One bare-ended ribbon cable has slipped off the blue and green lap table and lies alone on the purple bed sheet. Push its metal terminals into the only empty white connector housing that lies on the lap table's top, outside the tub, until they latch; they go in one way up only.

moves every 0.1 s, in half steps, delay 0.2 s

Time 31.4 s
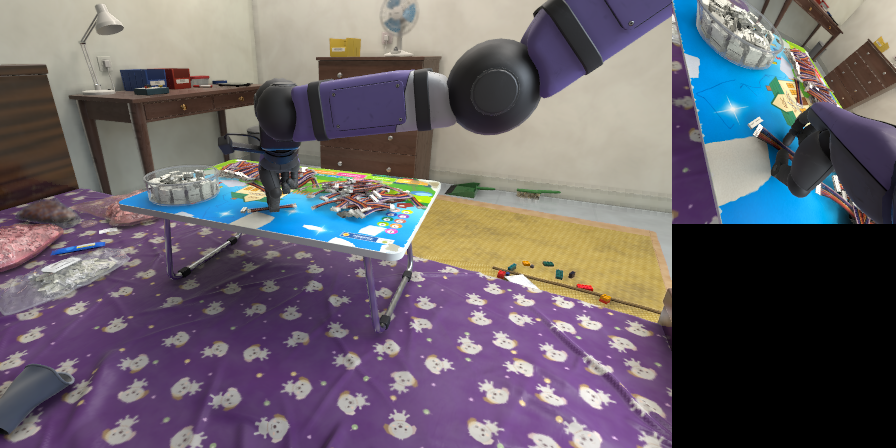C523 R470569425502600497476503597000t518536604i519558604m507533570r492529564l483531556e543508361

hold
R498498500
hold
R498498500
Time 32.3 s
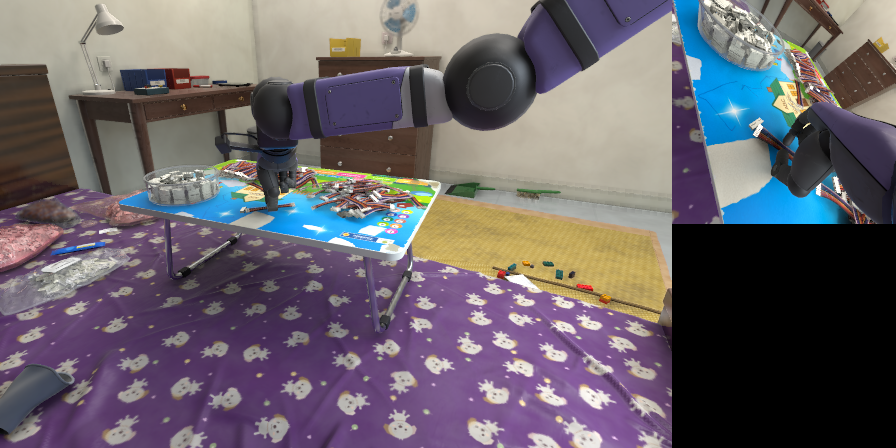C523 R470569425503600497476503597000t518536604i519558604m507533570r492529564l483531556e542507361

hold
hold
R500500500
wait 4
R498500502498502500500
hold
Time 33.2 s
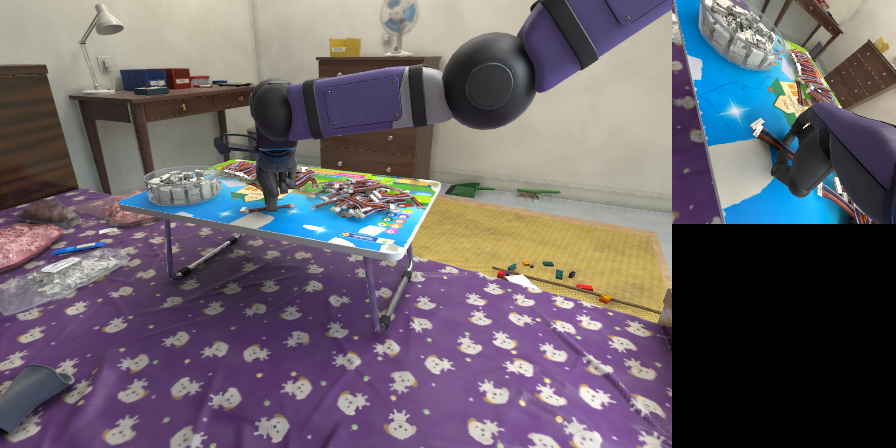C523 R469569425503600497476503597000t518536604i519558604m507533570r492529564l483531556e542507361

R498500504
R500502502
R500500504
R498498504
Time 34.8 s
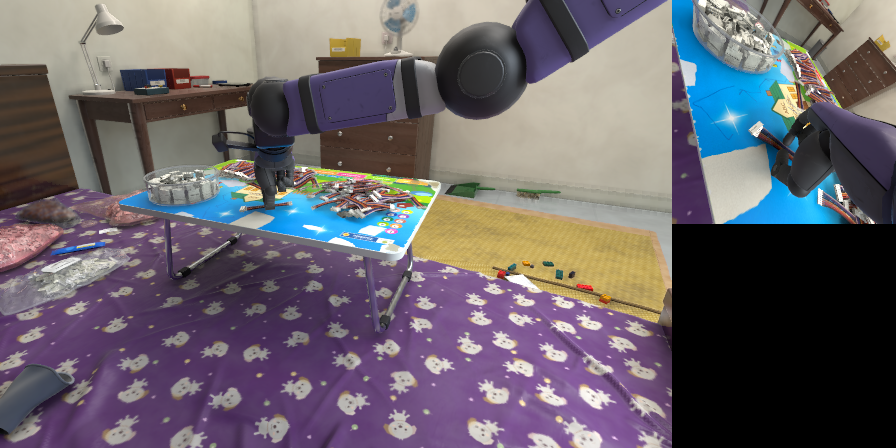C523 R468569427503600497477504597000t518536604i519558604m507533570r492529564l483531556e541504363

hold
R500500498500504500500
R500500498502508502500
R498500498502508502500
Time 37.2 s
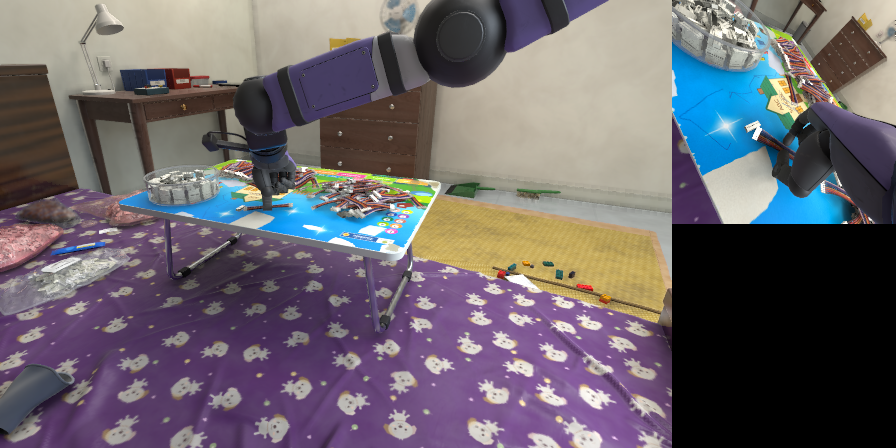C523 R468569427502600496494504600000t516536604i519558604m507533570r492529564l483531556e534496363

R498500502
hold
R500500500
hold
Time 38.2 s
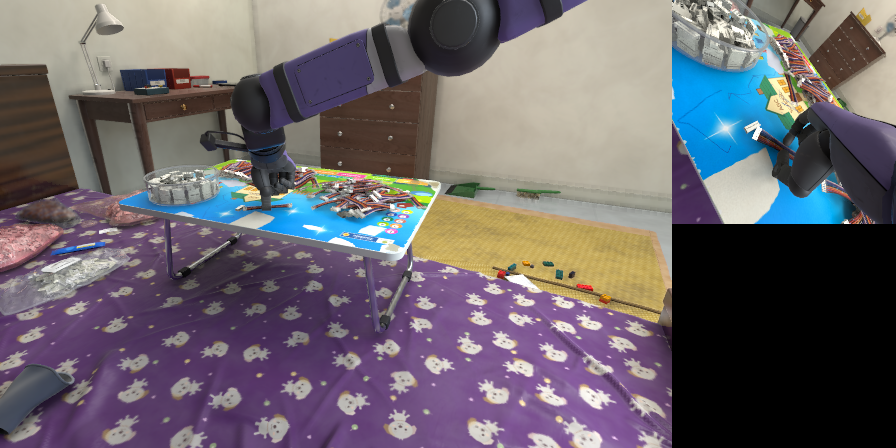C523 R468569427503600495497505600000t516536604i519558604m507533570r492529564l483531556e532492364

R500500500500506500500t501505497
hold
hold
hold
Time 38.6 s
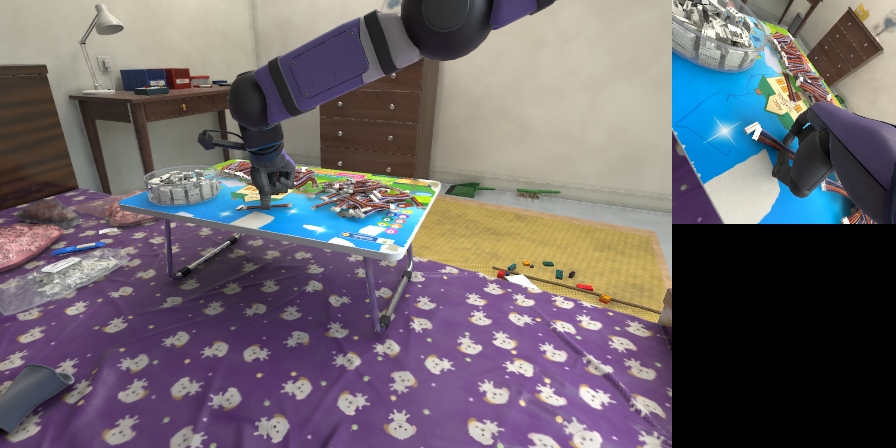C523 R468569427503600495500505600000t517536604i519558604m507533570r492529564l483531556e530488365

hold
hold
hold
hold
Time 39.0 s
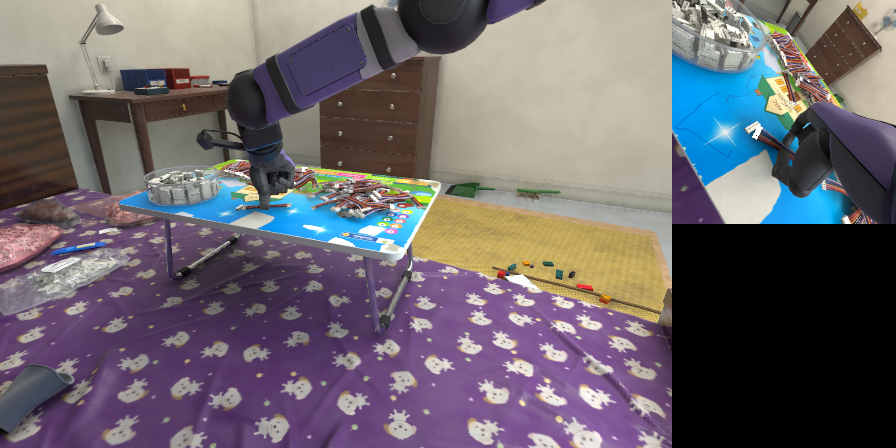C523 R467569427503600495501505600000t517536604i519558604m507533570r492529564l483531556e529487365

hold
R500502502498496500500
R502502504498492500500
R501502508498490500500
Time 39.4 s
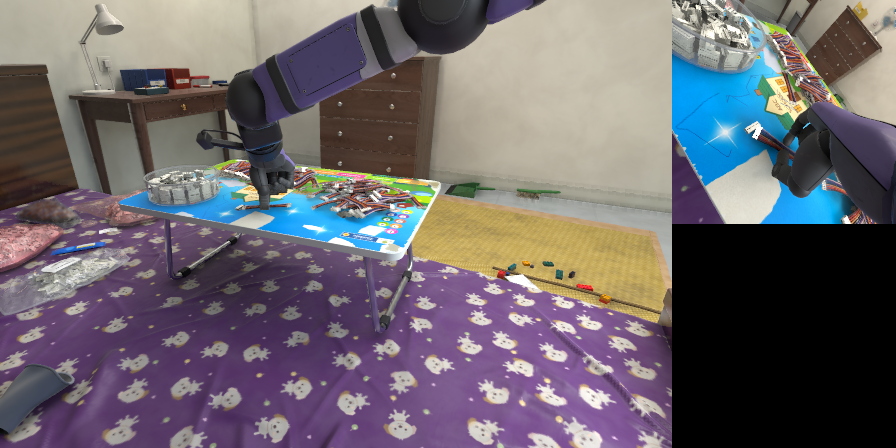C523 R467569427503600495501505600000t517536604i519558604m507533570r492529564l483531556e529487365

R499500508500492500500
R498498506500494500500
R498500504500496500500
R500502504
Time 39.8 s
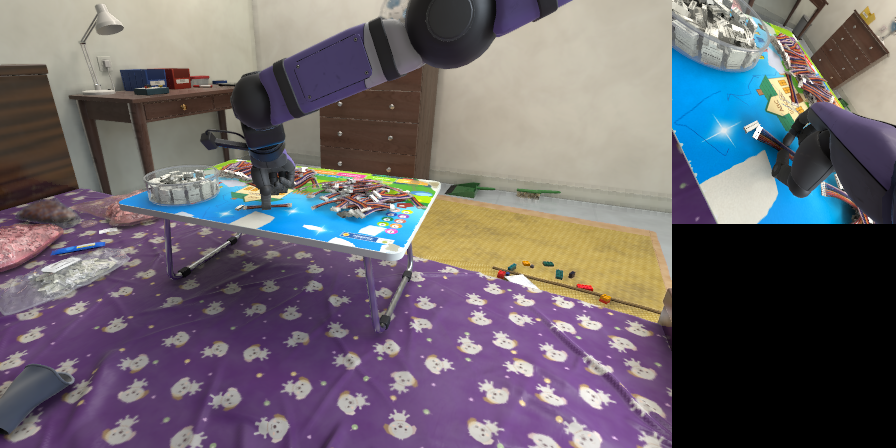C523 R468569428504600494495506600000t517536604i519558604m507533570r492529564l483531556e532491366

R500500504500498500500
hold
hold
hold
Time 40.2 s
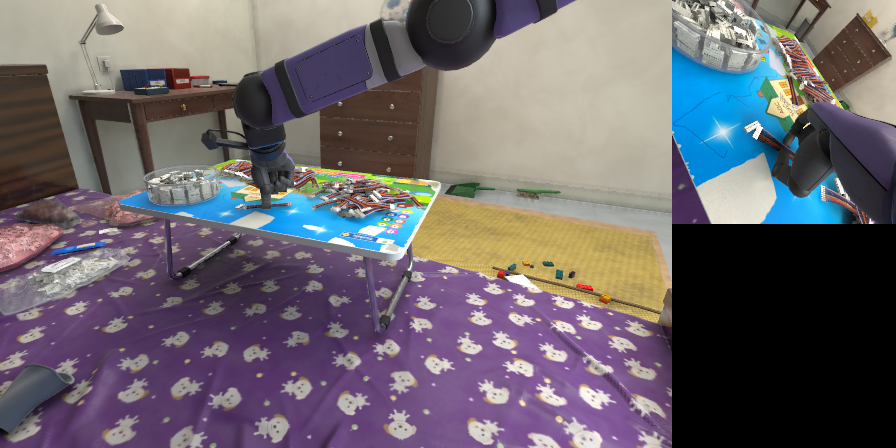C523 R467569429504600494493506600000t517536604i519558604m507533570r492529564l483531556e532492366

hold
R504500496
R506500494
R509496493
R507490492
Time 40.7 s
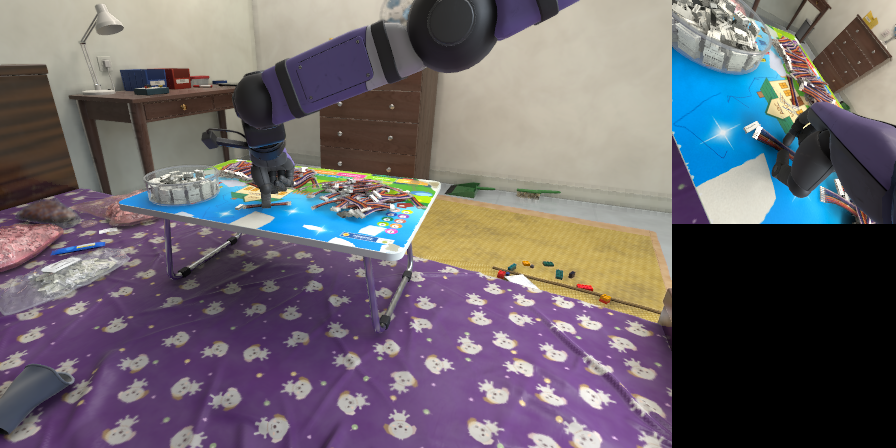C523 R467569429504600494493506600000t517536604i519558604m507533570r492529564l483531556e533493366

R504490494
hold
hold
hold
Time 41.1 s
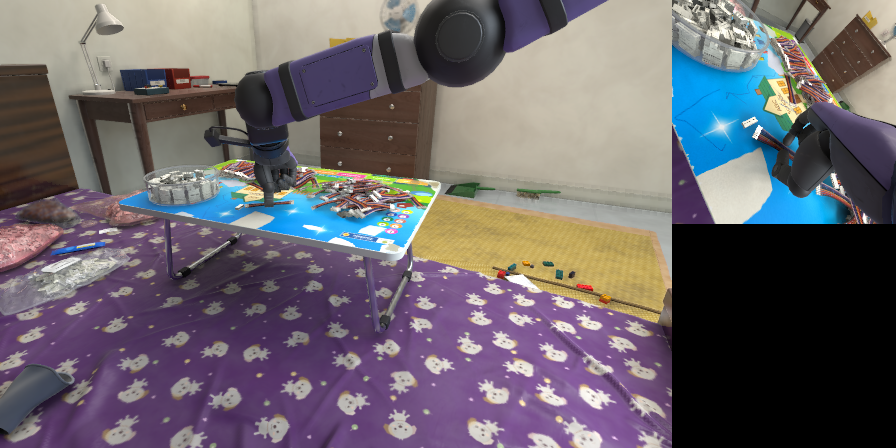C523 R469568427504600494493506600000t517536604i519558604m507533570r492529564l483531556e534496364

hold
Rt502505497i501495497e498506500
R500498500e498514500
Re498522498
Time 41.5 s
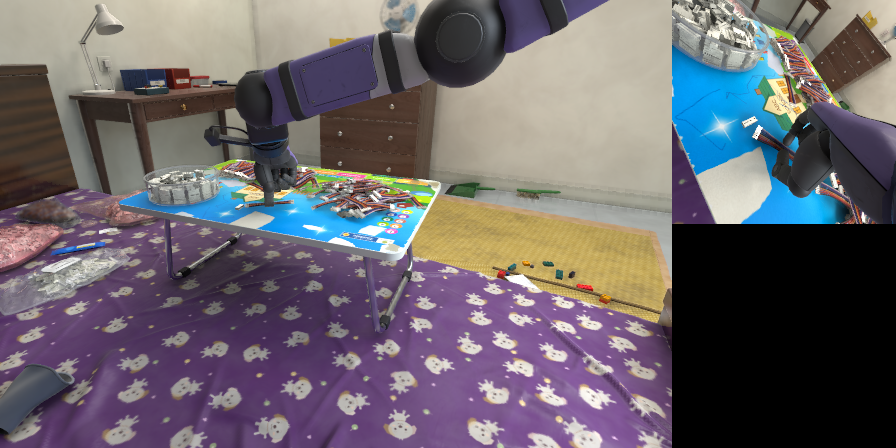C523 R469568427504600494493506600000t517536604i519558604m507533570r492529564l483531556e534496364

Re496526498
Re494528500
Rt500506496i501494497e492530499
Re492530499
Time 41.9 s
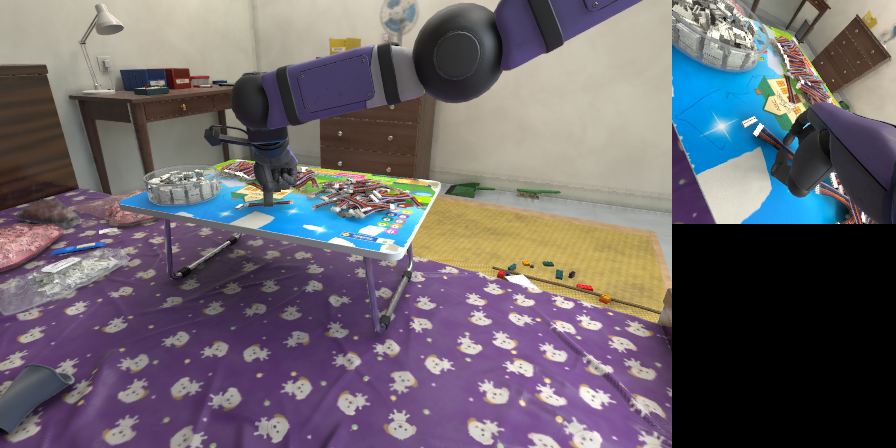C523 R469567427504600494493506600000t518536605i519558604m507533570r492529564l483531556e534500364

Re492530501
R500500500e490526501
Re490524501
Re492520501
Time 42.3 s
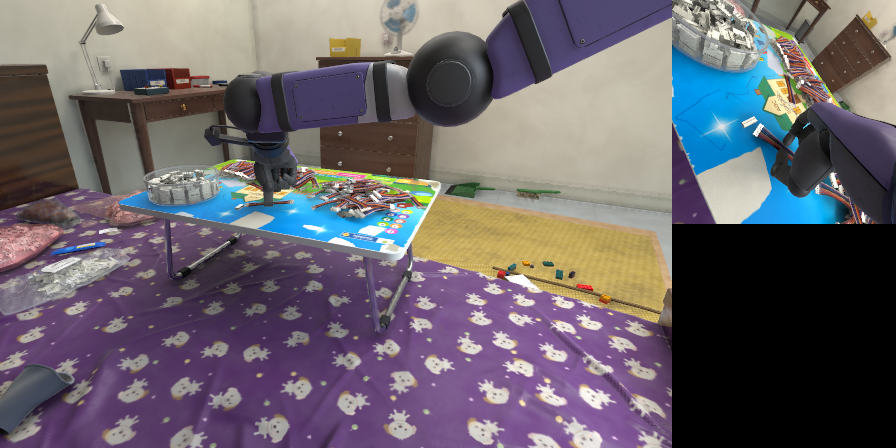C523 R469567427504600494493506600000t518536605i519558604m507533570r492529564l483531556e533507364

R500500500e492516501
R500502500e496512502
Re496508500
hold
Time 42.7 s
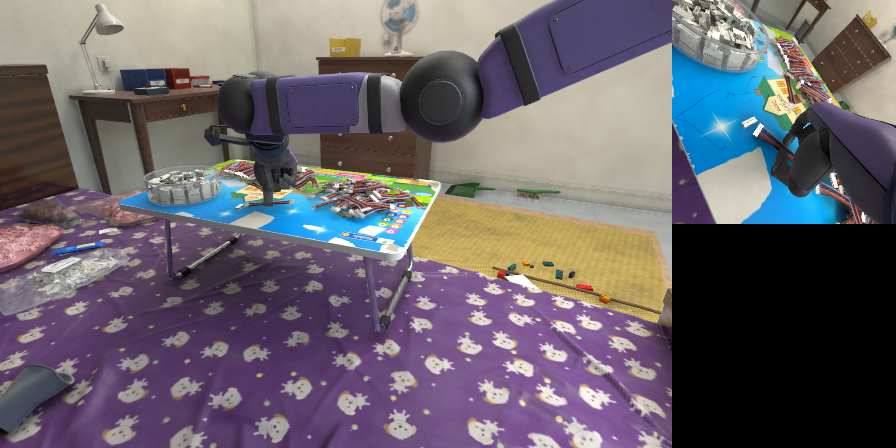C523 R469567427504600494493506600000t518536605i519558604m507533570r492529564l483531556e531511364

hold
hold
hold
R504502504 B500502500
R505500508 B501504500
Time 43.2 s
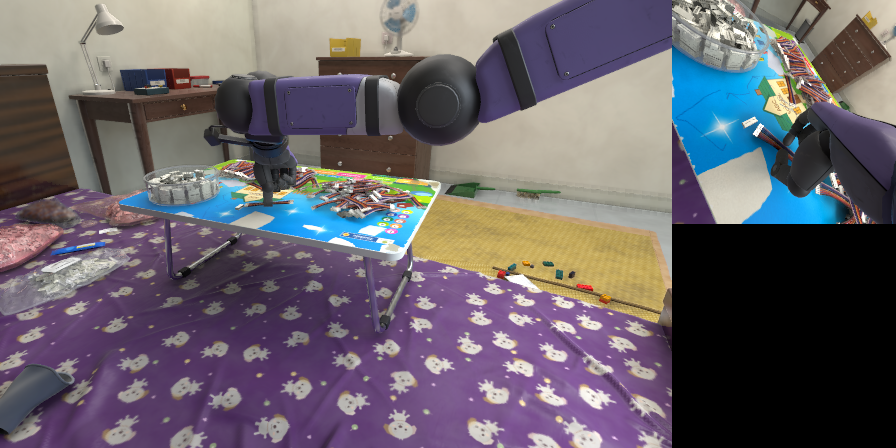C523 R469567427504600494493506600000t518536605i519558604m507533570r492529564l483531556e530512364

R507500511 B501506500
R505500514 B500509500
R511500519 B500511500
R513502519 B501513500
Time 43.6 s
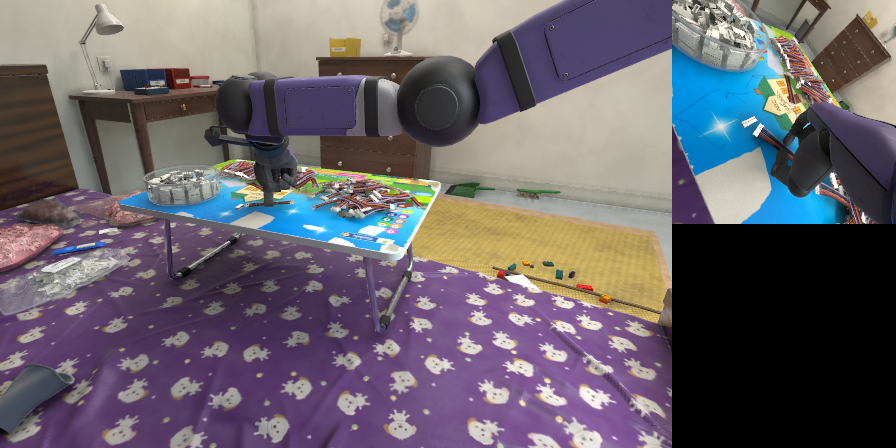C523 R469567427504600494493506600000t518536605i519558604m507533570r492529564l483531556e530512364

R510498523 B501514500
R512500527 B501515500
R516500527 B502516500
R516500529 B502516500
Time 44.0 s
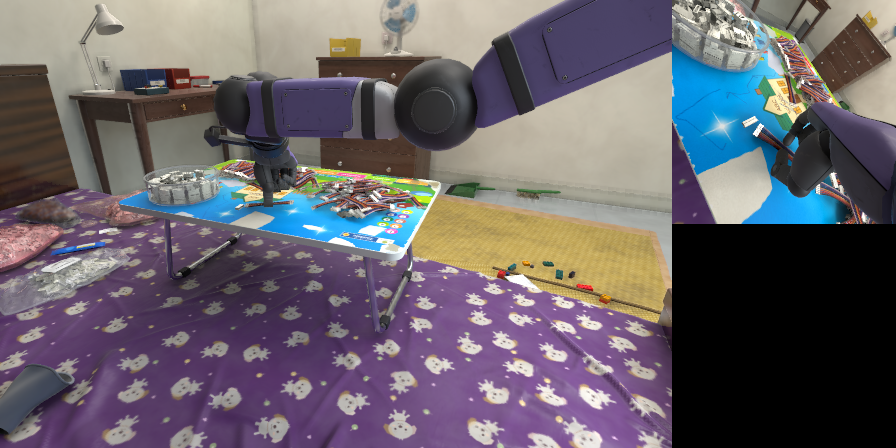C523 R469567427504600494493506600000t518536605i519558604m507533570r492529564l483531556e529513362

R514500529 B501517500
R516502529 B500517500
R516502527 B501516500
R512498525 B502515500
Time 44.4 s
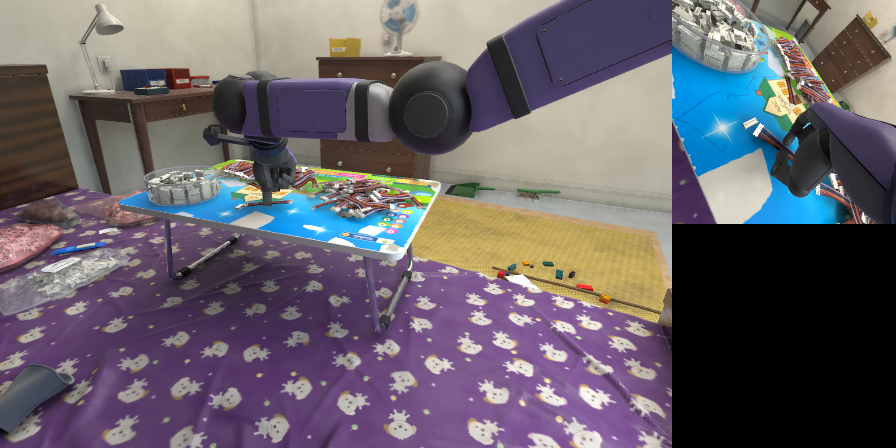C523 R469567427504600494493506600000t518536605i519558604m507533570r492529564l483531556e528514359

R510498525 B501514500
R512500521 B500512500
R513504517 B501510500
R509500517 B501509500
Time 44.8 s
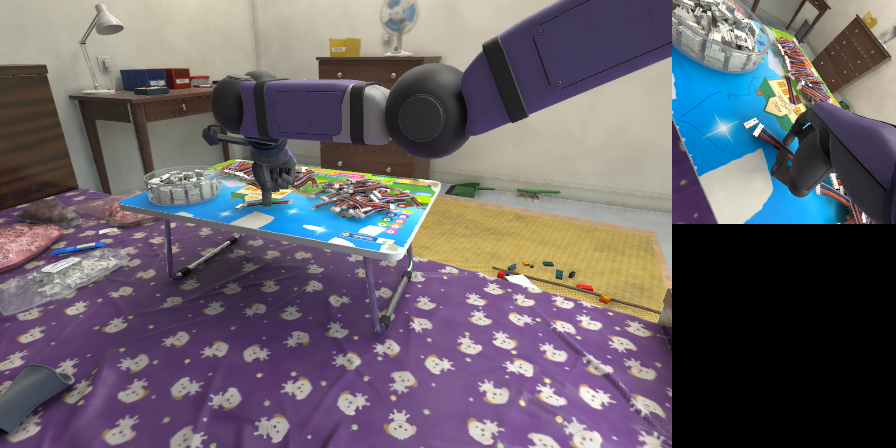C523 R468567427504600494493506600000t518536605i519558604m507533570r492529564l483531556e526514356

R503498514 B500507500
R504500504 B500504500
R504502502
hold
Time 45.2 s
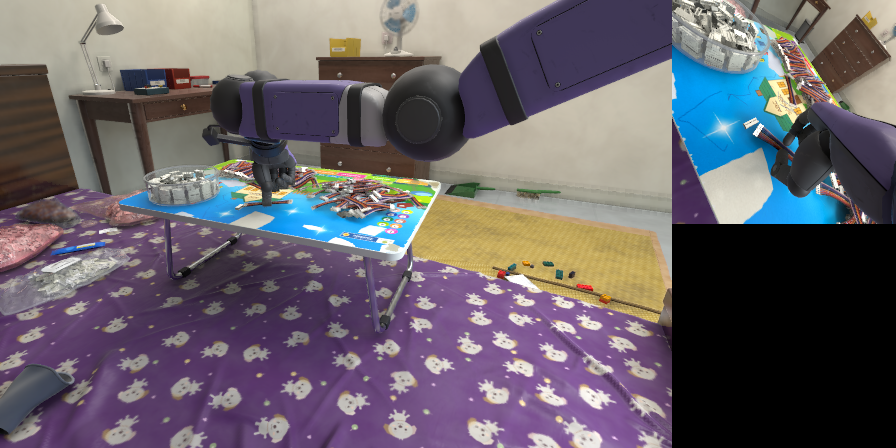C523 R468567427504600494493506600000t518536605i519558604m507533570r492529564l483531556e526514355

hold
hold
hold
hold
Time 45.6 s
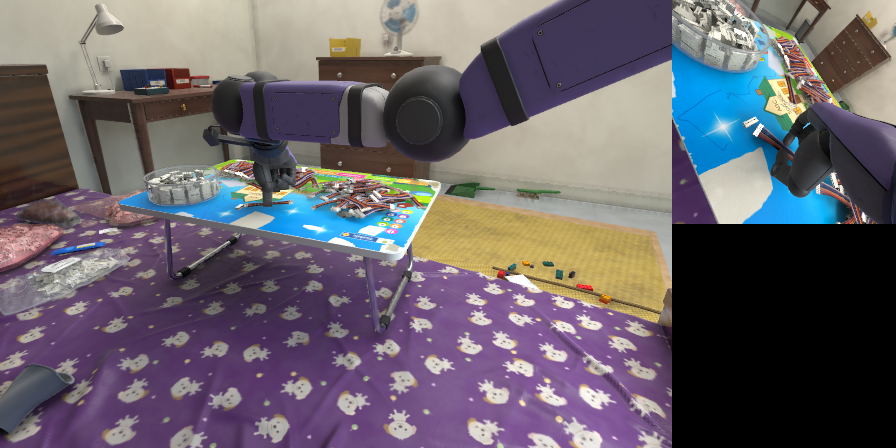C523 R469568427504600494493506600000t518536605i519558604m507533570r492529564l483531556e526515355

R496504494498508502500
R495508490498516504500
R493508491498514504500
R494506498
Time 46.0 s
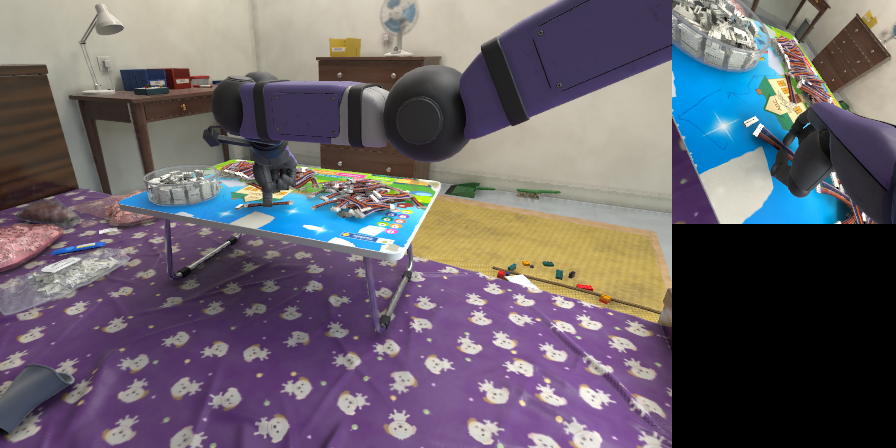C523 R469568426503600493495507600000t518536605i519558604m507533570r492529564l483531556e525514355

R496502502
R496500502
hold
R498500500
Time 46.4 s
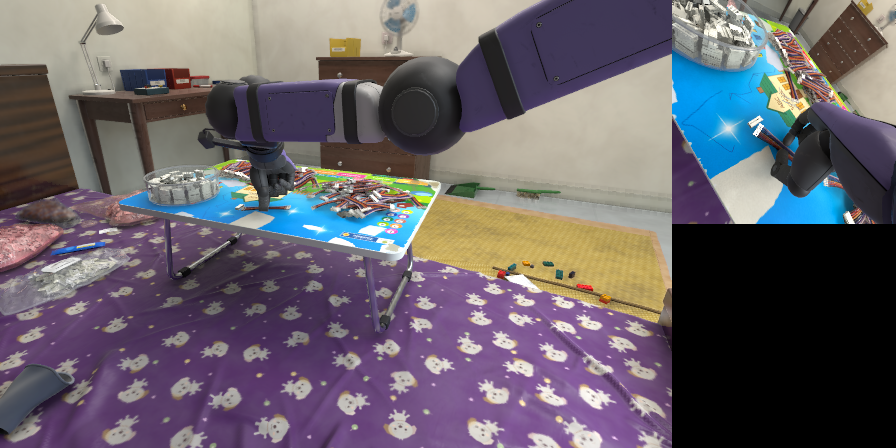C523 R467569425501600492501508600000t518536605i519558604m507533570r492529564l483531556e524512355

hold
R498500502
hold
R500500500
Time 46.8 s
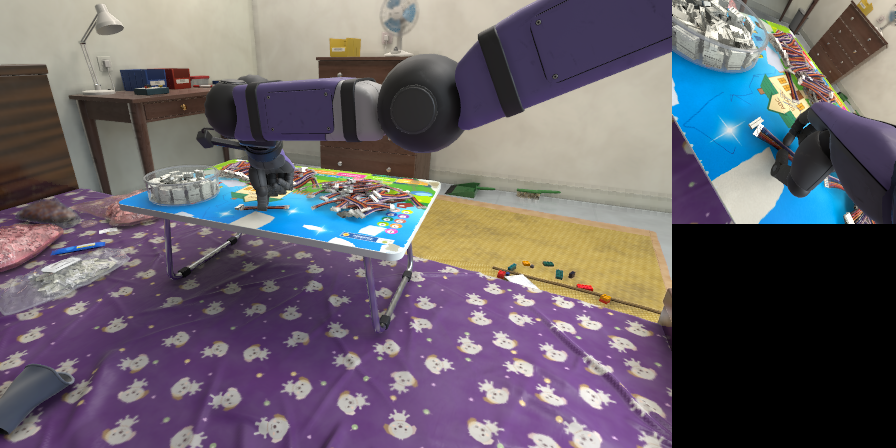C523 R467569425501600492501508600000t518536605i519558604m507533570r492529564l483531556e524512355

hold
hold
R498502500
hold
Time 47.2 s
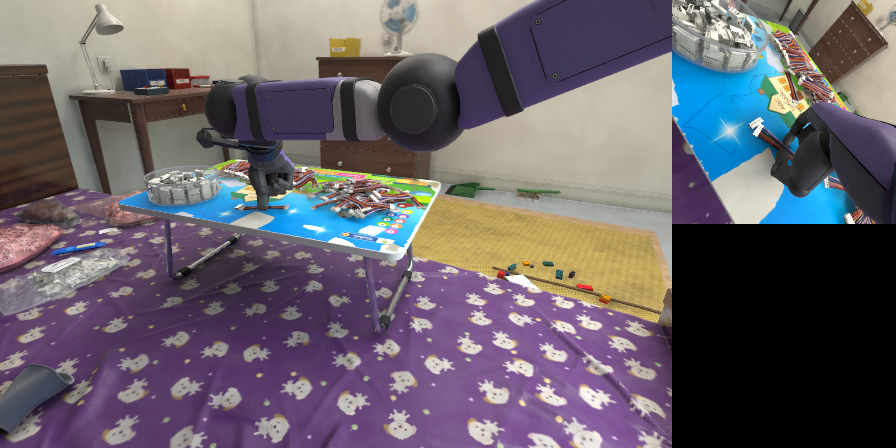C523 R467569426501600492501508600000t518536605i519558604m507533570r492529564l483531556e524512355

R500500502498502502500
R500500502
R500500504500502500500
hold
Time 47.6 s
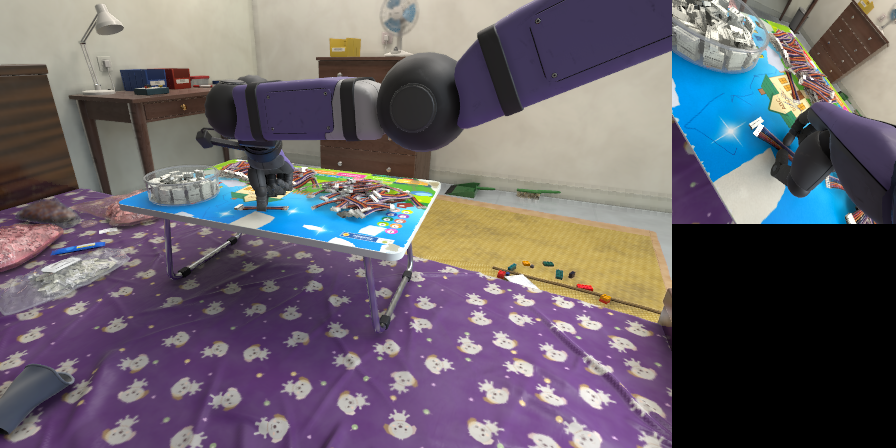C523 R467569426500600491501509600000t518536605i519558604m507533570r492529564l483531556e524512355

R498500502
R498500504
Rt499506496
hold
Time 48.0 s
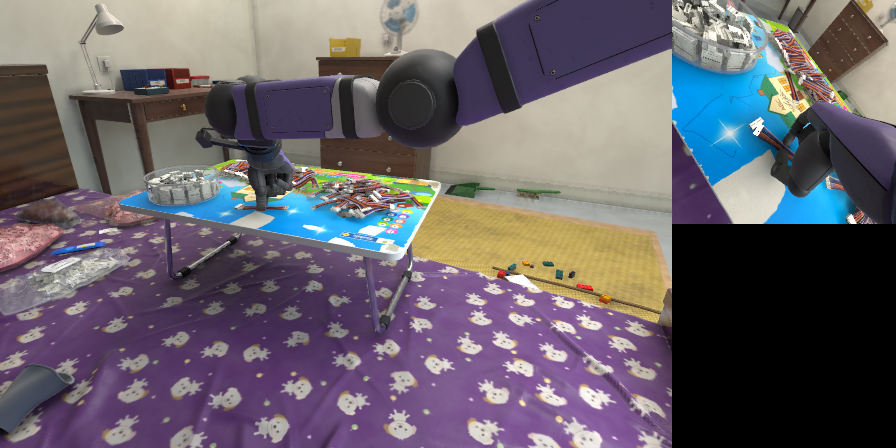C523 R466569426501600492502508600000t518536605i519558604m507533570r492529564l483531556e523511355

hold
hold
hold
hold
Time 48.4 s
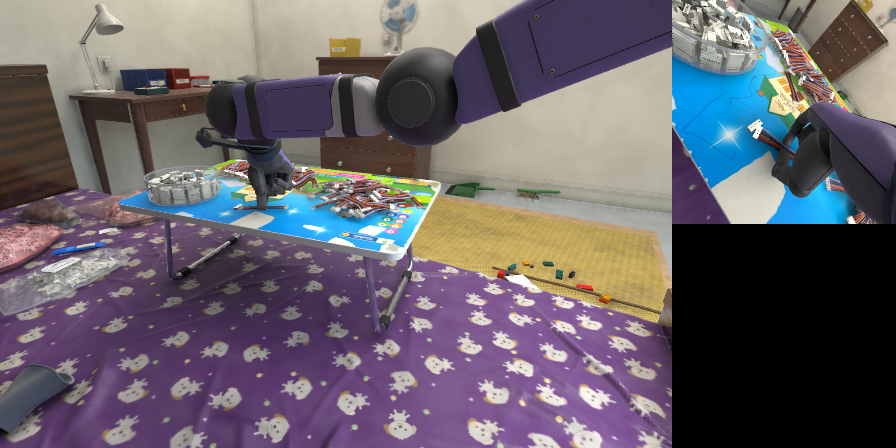C523 R466569426501600492502508600000t517536604i519558604m507533570r492529564l483531556e523510355

R500498498502504500500
R500498498504508498500
R498498496504510498500
R498498498502508498500
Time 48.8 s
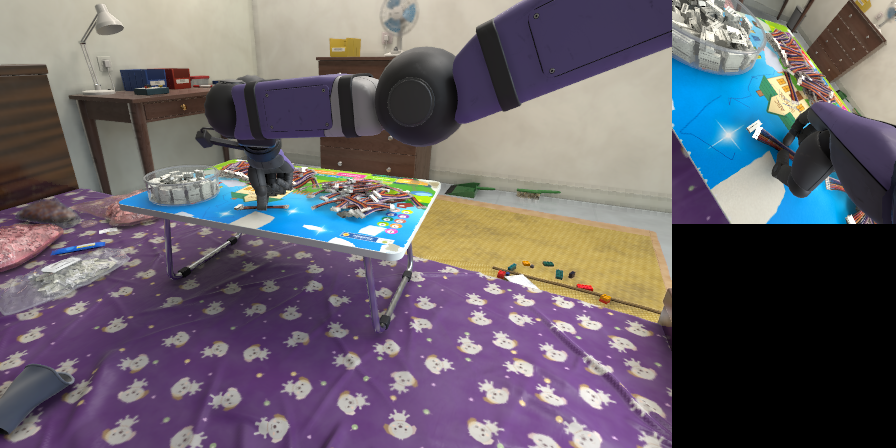C523 R466569426501600493503507600000t517536604i519558604m507533570r492529564l483531556e523510355

R500500500500506500500
R500500502500506500500
R500502504
R498500504
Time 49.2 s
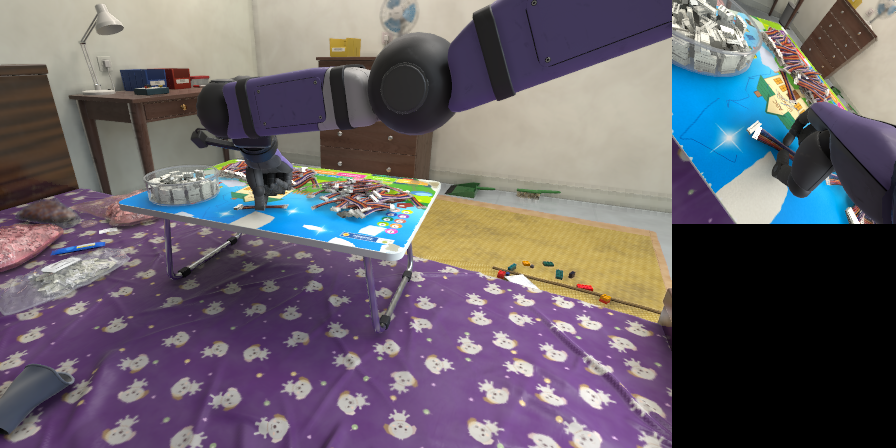C523 R466569426501600494509506599000t517536604i519558604m507533570r492529564l483531556e521507355

hold
R500500504
hold
R500498504
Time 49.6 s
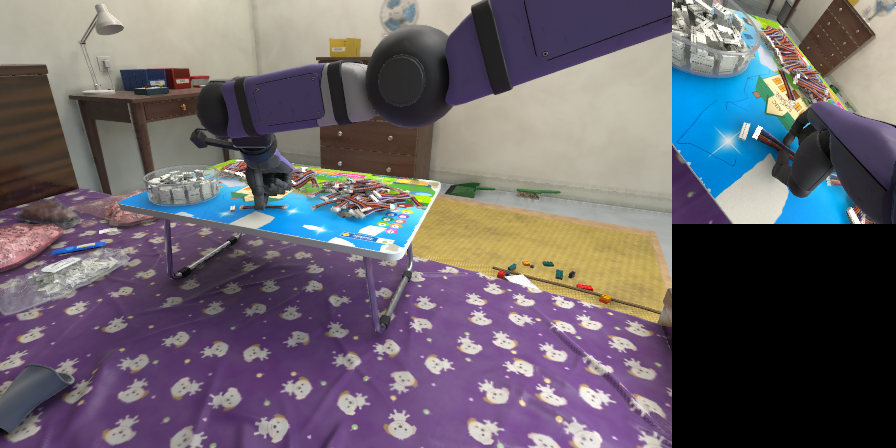C523 R466569427501600494510506599000t517536604i519558604m507533570r492529564l483531556e521505355

hold
hold
hold
R500500502500490500500
R500498506500480500500
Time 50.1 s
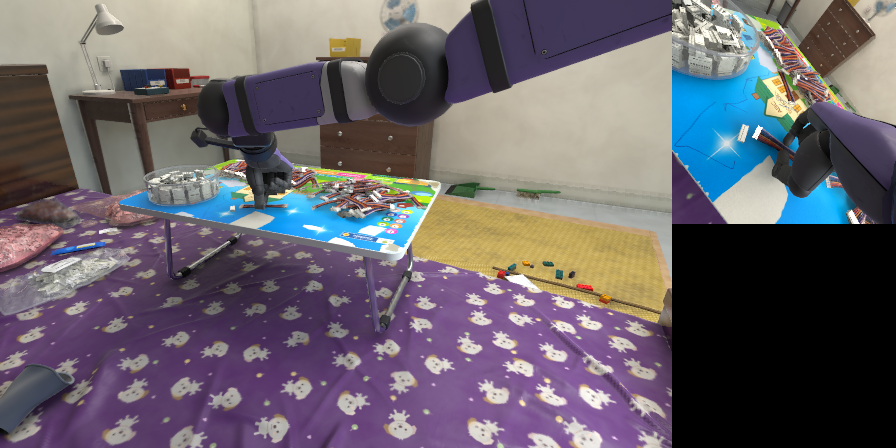C523 R466569427501600494510506599000t517536604i519558604m507533570r492529564l483531556e521505356

R501498510500472500500
R499498510500468500500
R497500510500466498500
R495500510500466498500
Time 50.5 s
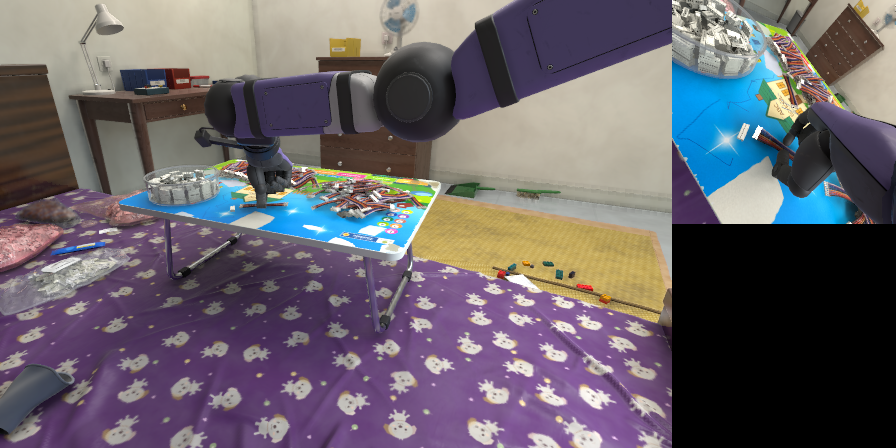C523 R466569428502600494498506600000t517536604i519558604m507533570r492529564l483531556e523510356

R495500512500466500500
R493500512500466500500
R495500512500466500500
R491500509500466500500
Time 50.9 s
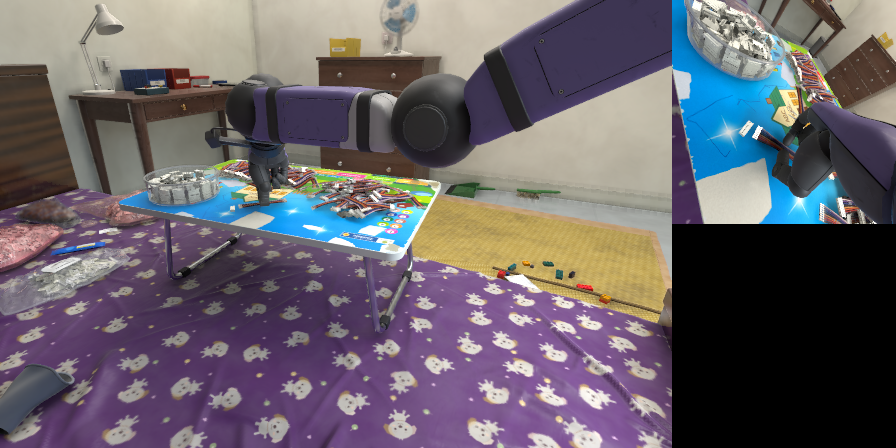C523 R465568430504600495475506597000t517536604i519558604m507533570r492529564l483531556e529518357

R491502509500466500500
R491502509500466500500
R493502508500472500500
R496500504500480500500
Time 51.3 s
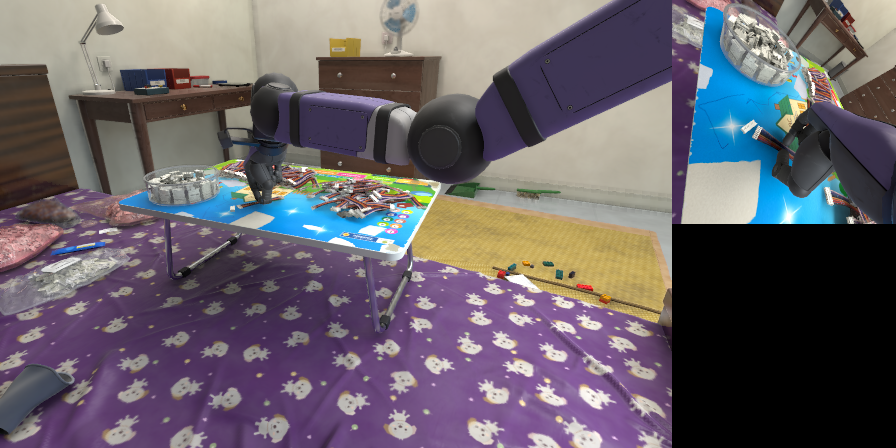C523 R463569433506600496452506588000t517536604i519558604m507533570r492529564l483531556e534522359

R496500500500490502500
R498500500
hold
hold
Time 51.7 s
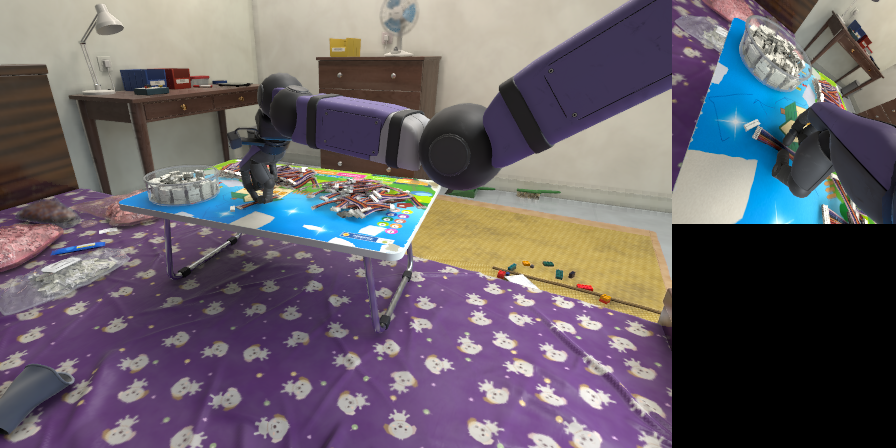C523 R462569434507600497439507579000t517536604i519558604m507533570r492529564l483531556e537525361

hold
R498500500
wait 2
R498500502
hold
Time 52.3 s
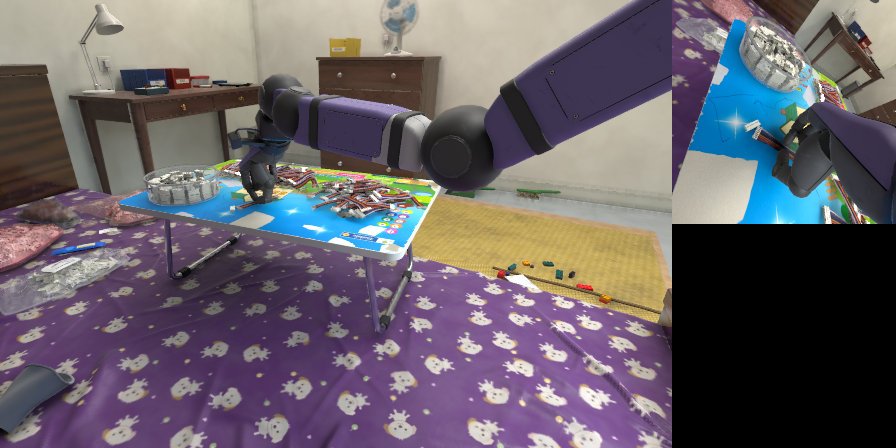C523 R462569434506600497439506579000t517536604i519558604m507533570r492529564l483531556e538525361

R498500502
R498500500
R498500500
R498500500
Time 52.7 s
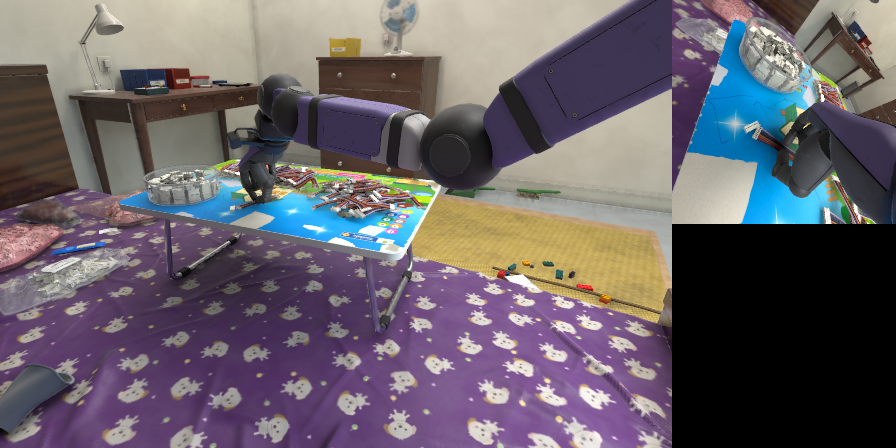C523 R462569434506600497439506579000t517536604i519558604m507533570r492529564l483531556e538525361

R498500500
R498500500
R498500500
hold
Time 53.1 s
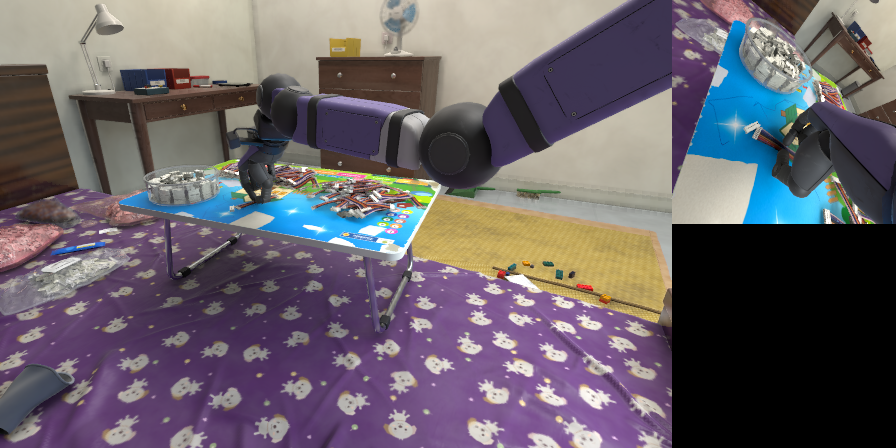C523 R461569434506600497439506579000t517536604i519558604m507533570r492529564l483531556e537524362

hold
hold
Rt502506496i501495497
R498502500500500498500
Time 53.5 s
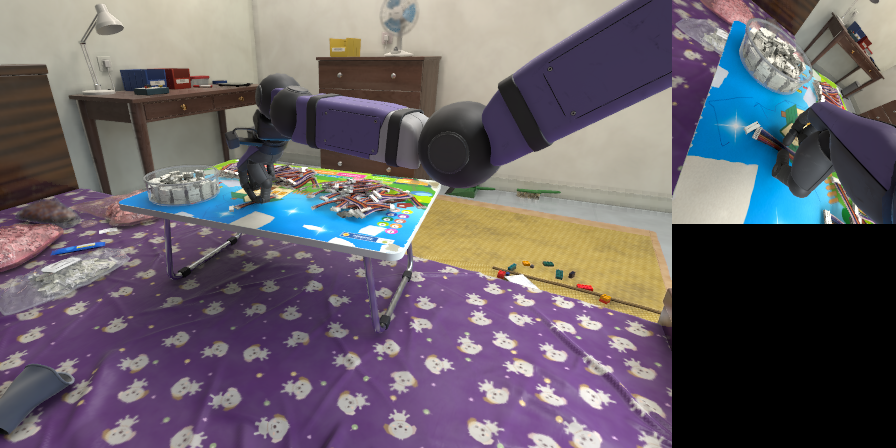C523 R461569434506600497439506579000t517536604i519558604m507533570r492529564l483531556e537524362

R498502498500502498500
R498502498500504500500
R502502496500510500500
R504502494500516500500
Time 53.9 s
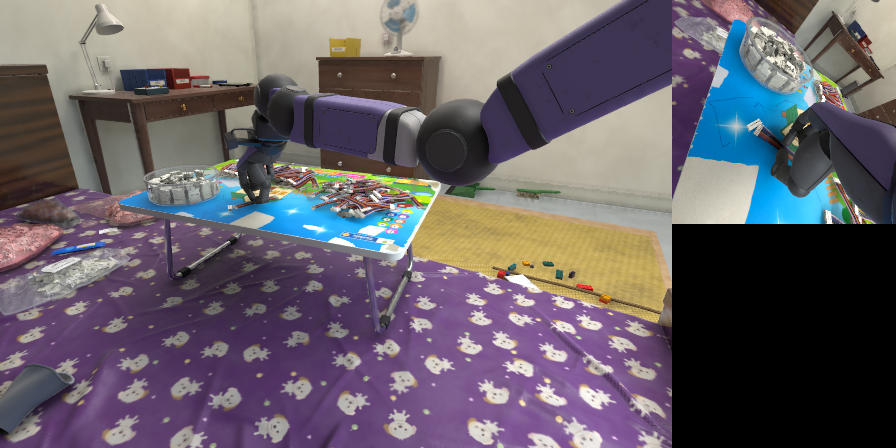C523 R461569434507600497440507580000t518536604i519558604m507533570r492529564l483531556e536523362

R503500492500518500500
R501498492500520500500
R503498492500520500500
R503500492500518500500
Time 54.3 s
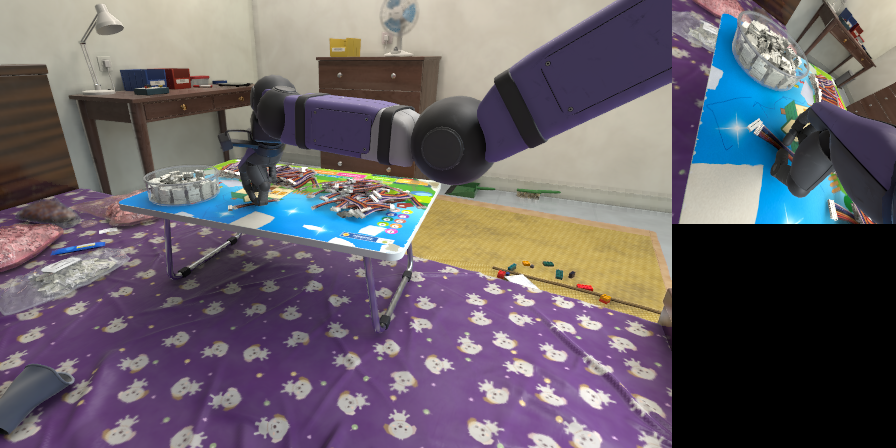C523 R461569433506600496449506586000t518536604i519558604m507533570r492529564l483531556e535523360

R503502492500518498500
R503500492500518498500
R499498492500520500500
R501500492500520500500
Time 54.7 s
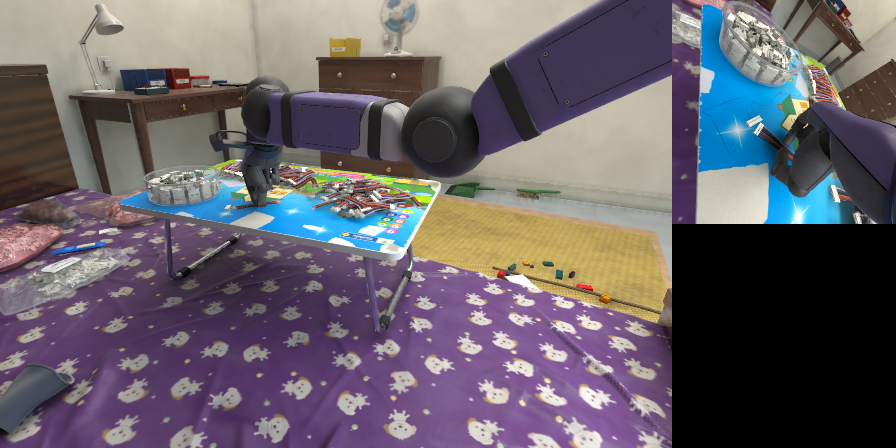C523 R462569431506600495461507592000t518536604i519558604m507533570r492529564l483531556e531520358

R501500492500518500500t499506497i501494497
R501500492500516500500
R500500496500512498500
hold
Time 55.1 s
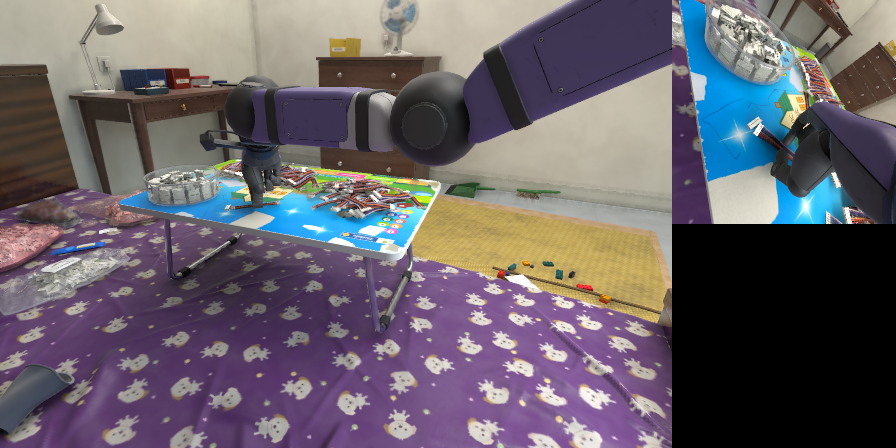C523 R462569429505600495473506596000t518536604i519558604m507533570r492529564l483531556e528516357

hold
hold
R500500496502504502500
R498498494504510502500
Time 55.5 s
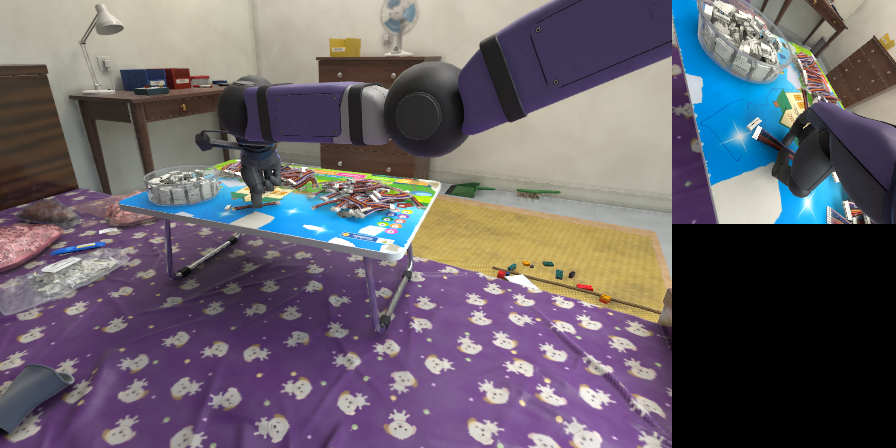C523 R462569429506600495477507597000t517536604i519558604m507533570r492529564l483531556e526514356

R499500492502512500500
R498500494500512500500t501505497
R498498498500512500500
R500498496500510500500
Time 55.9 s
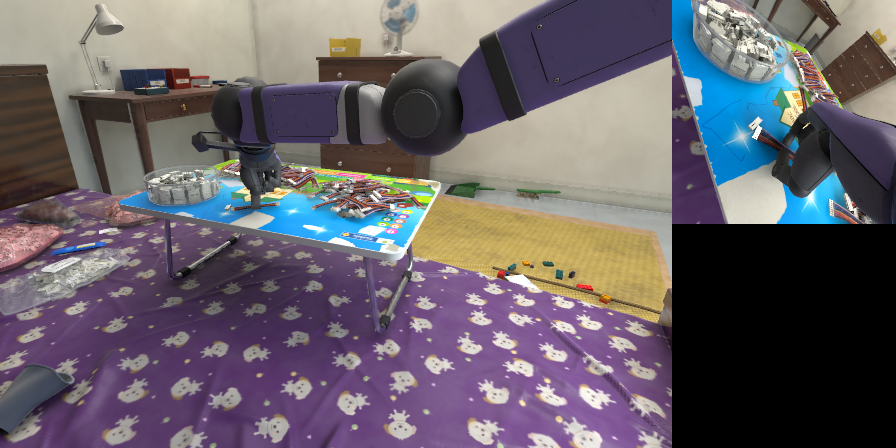C523 R462569428505600495483505598000t517536604i519558604m507533570r492529564l483531556e525513355

R498500494500508500500
R498502494500510500500
R498500496500510500500
R498498498500508500500
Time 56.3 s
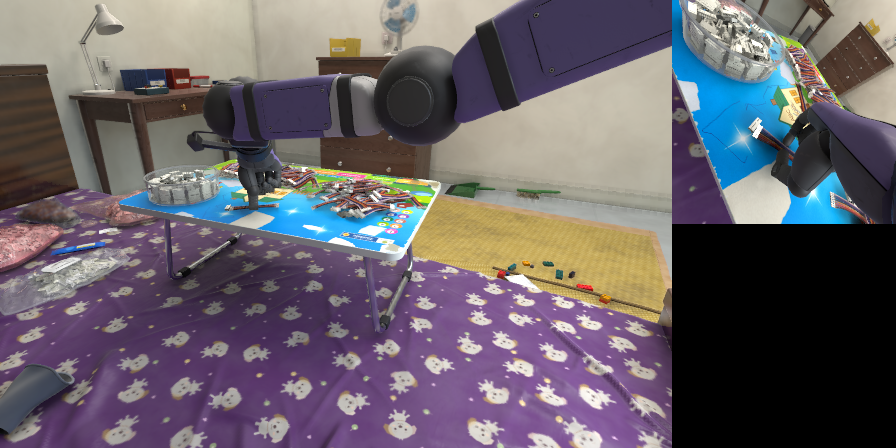C523 R461569427504600495490505599000t517536605i519558604m507533570r492529564l483531556e523510355

R498500498500506500500
hold
hold
hold
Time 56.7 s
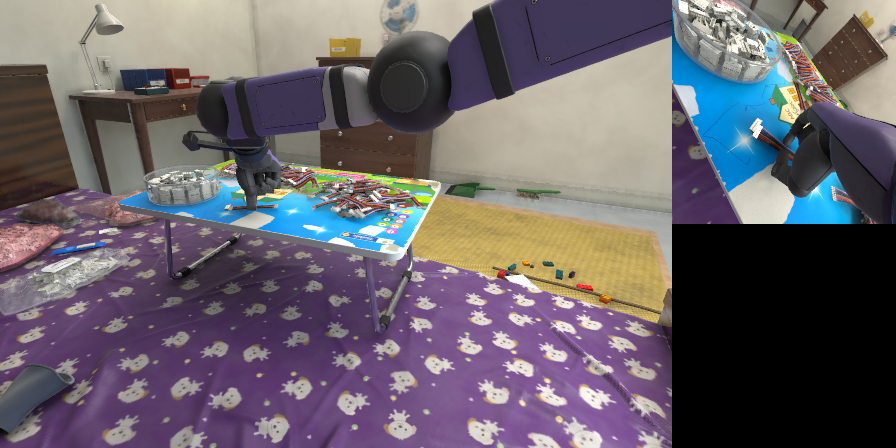C523 R461569426504600495496505600000t517536605i519558604m507533570r492529564l483531556e521507355

R500500502500498500500
R500500504498496500500
R500500506
R500500506
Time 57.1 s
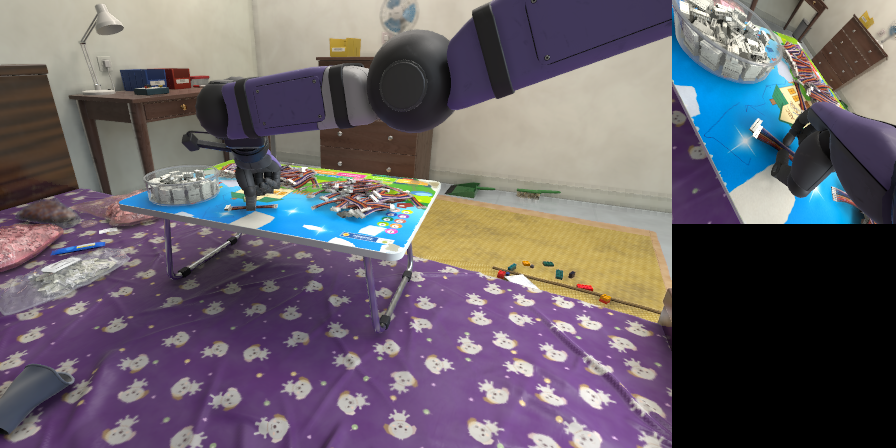C523 R461569426504600495495505600000t517536605i519558604m507533570r492529564l483531556e521507355

R498500504500498500500
R498500502i501495497m500500501l501500502
R500500504
hold
